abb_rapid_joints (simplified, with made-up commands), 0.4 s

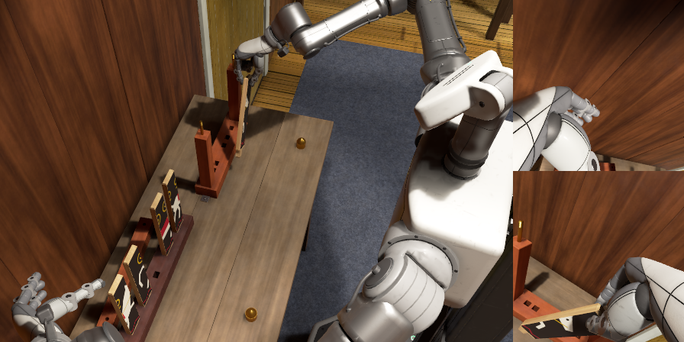R joints 63 88 -74 120 62 -41 54, 633 -362 294, 2 11 -99, 99 16 3, 0, tips 17 40 135, 17 66 136, 7 47 75, -11 44 67. L joints 31 52 27 104 86 -94 71, 619 435 488, 12 -91 -40, -92 -25 29, 104, tips 9 10 133, 25 -112 135, 7 -113 135, -11 -113 131. Torso joints 800. Base. Camera 155 692 1305, 25 -58 -78, -92 -39 0
T_ROB_R: MoveAbsJ [63.0,88.1,-73.5,119.8,62.0,-41.3,54.3], v10, fine, tool0;
T_ROB_R: g_MoveTo 0.4;
T_ROB_R: Set_thumb [16.7,39.8,134.8];
T_ROB_R: Set_index [17.2,66.1,136.3];
T_ROB_R: Set_middle [7.2,46.7,75.0];
T_ROB_R: Set_ring [-10.8,44.3,66.5];
T_ROB_L: MoveAbsJ [30.8,52.0,26.8,103.8,85.6,-93.6,70.6], v10, fine, tool0;
T_ROB_L: g_MoveTo 103.7;
T_ROB_L: Set_thumb [8.8,9.9,133.1];
T_ROB_L: Set_index [24.9,-112.4,134.9];
T_ROB_L: Set_middle [6.5,-112.6,135.3];
T_ROB_L: Set_ring [-11.3,-113.2,131.3];
Set_torso [799.6];
Set_base [0.0,0.0,0.0];

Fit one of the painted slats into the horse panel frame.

T_ROB_R: MoveAbsJ [65.1,85.6,-73.8,118.1,60.0,-46.2,53.3], v40, fine, tool0;
T_ROB_R: g_MoveTo 0.5;
T_ROB_R: Set_thumb [22.8,80.3,112.6];
T_ROB_R: Set_index [25.2,25.7,114.1];
T_ROB_R: Set_middle [7.2,47.7,72.0];
T_ROB_R: Set_ring [-10.8,45.3,63.8];
T_ROB_L: MoveAbsJ [30.8,52.0,26.7,103.8,85.6,-93.6,70.6], v10, fine, tool0;
T_ROB_L: Set_index [24.9,-112.5,134.8];
T_ROB_L: Set_middle [6.5,-112.5,135.3];
Set_base [0.0,0.1,0.0];
